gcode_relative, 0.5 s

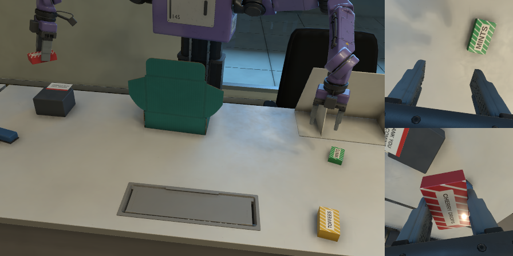R 524 -424 1006, 20 -16 -97, 62 78 0, 49. L 464 556 890, -3 1 -100, 15 99 0, 66. Base. Camera 1515 374 1483, -81 -20 -55, -27 96 4

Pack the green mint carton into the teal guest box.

T1 G91 G1 X0.0 Y0.0 Z0.0 A0.0 B0.0 C0.0 S46.9
T2 G91 G1 X-11.9 Y59.7 Z-48.3 A0.2 B2.8 C-0.4 S65.6
